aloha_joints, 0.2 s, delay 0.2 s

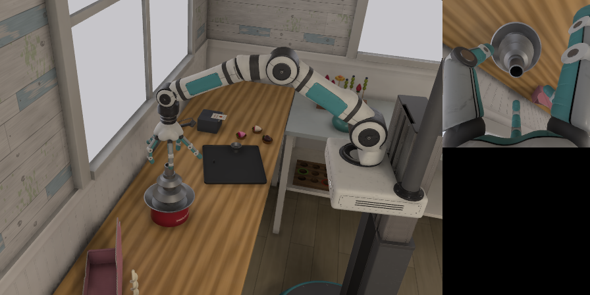R joints 3 52 65 1 63 -76, 742 -30 1064, 0 1 -100, 30 95 1, 119, tips 0 -70 147, 112 -36 130, 39 54 147, -39 53 147, -110 -36 132. Torso joints 813. Base. Camera 418 1352 2004, 8 -84 -53, -99 -12 5
[0.050, 0.907, 1.137, 0.017, 1.092, -1.324, 0.75, 0.000, -0.070, 0.147, 0.112, -0.036, 0.130, 0.039, 0.054, 0.147, -0.039, 0.053, 0.147, -0.110, -0.036, 0.132, 0.813, 0.000, 0.000, 0.000]

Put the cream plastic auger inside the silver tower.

[0.048, 0.912, 1.131, 0.016, 1.095, -1.321, 0.77, 0.000, -0.069, 0.147, 0.113, -0.036, 0.129, 0.040, 0.056, 0.147, -0.040, 0.056, 0.147, -0.113, -0.037, 0.129, 0.813, 0.005, 0.017, 0.000]
